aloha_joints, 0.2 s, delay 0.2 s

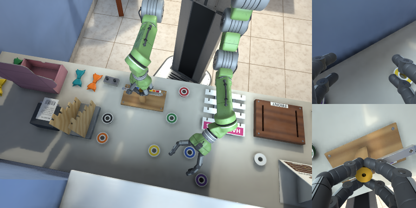R joints -24 -9 89 28 52 -137 164, 489 -13 139, 0 0 -100, 3 -100 0, 0, tips 19 -7 146, 18 7 146, -18 7 146, -18 -8 146. L joints 25 -9 47 67 60 -69 62, 664 315 132, 84 -23 -50, -26 -97 0, 87, tips 18 52 147, 18 -52 147, -18 -51 147, -18 51 147. Torso joints 687. Base. Camera 794 267 1013, -30 -20 -93, -56 83 1
[0.437, -0.155, 0.817, 1.164, 1.042, -1.209, 1.086, 0.69, 0.018, 0.052, 0.147, 0.018, -0.052, 0.147, -0.018, -0.051, 0.147, -0.018, 0.051, 0.147, -0.425, -0.163, 1.558, 0.482, 0.906, -2.397, 2.869, 0.00, 0.019, -0.007, 0.146, 0.018, 0.007, 0.146, -0.018, 0.007, 0.146, -0.018, -0.008, 0.146, 0.687, 0.000, 0.000, 0.000]

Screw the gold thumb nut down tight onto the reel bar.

[0.437, -0.155, 0.816, 1.164, 1.042, -1.209, 1.086, 0.69, 0.018, 0.051, 0.146, 0.018, -0.052, 0.147, -0.018, -0.052, 0.147, -0.018, 0.052, 0.147, -0.423, -0.154, 1.465, 0.616, 0.975, -2.491, 2.105, 0.29, 0.018, -0.026, 0.146, 0.018, 0.026, 0.147, -0.018, 0.027, 0.147, -0.018, -0.027, 0.146, 0.687, 0.000, 0.000, 0.000]
